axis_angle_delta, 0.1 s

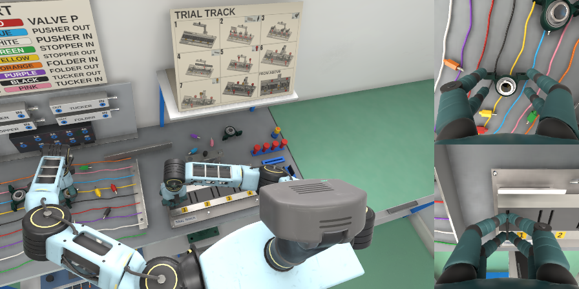R 384 128 55, 0 -1 -100, 1 -100 1, 0, tips 19 -5 130, 19 8 130, -19 8 130, -19 -6 130. L 505 495 56, -8 19 -98, 93 37 0, 64, tips 19 40 131, 19 -40 131, -19 -40 131, -19 40 131. Base. Camera -3 254 1107, 46 -29 -84, -30 -94 15

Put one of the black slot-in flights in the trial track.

right position: 0.1 0.1 -0.8; rotation: -0.24 -0.24 -0.94 0.1; thumb: 0.0 2.4 -1.6; index: 0.0 -3.7 -2.9; middle: 0.0 -3.7 -2.9; ring: 0.0 3.5 -2.9
left position: 0.1 0.1 -0.1; gripper: 6.4; thumb: 0.0 0.0 0.0; index: 0.0 0.0 0.0; middle: 0.0 0.0 0.0; ring: 0.0 0.1 0.0
base: 0.0 0.0 0.0
